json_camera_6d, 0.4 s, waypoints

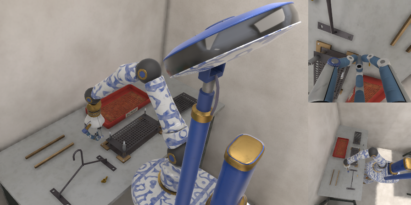R -286 167 1435, -7 78 62, -65 -51 56, 11, tips 0 -14 146, 11 7 146, -12 6 146. Base. Camera 1130, 7 -79 -61
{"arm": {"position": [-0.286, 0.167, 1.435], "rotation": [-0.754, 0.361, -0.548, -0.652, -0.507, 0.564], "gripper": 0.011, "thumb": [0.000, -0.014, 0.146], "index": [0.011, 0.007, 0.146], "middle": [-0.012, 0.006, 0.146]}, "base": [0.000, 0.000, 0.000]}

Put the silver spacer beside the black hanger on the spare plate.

{"arm": {"position": [-0.225, 0.119, 1.436], "rotation": [-0.755, 0.362, -0.547, -0.652, -0.502, 0.568], "gripper": 0.000, "thumb": [0.000, -0.008, 0.143], "index": [0.002, 0.002, 0.141], "middle": [-0.003, 0.002, 0.141]}, "base": [0.000, 0.000, 0.000]}
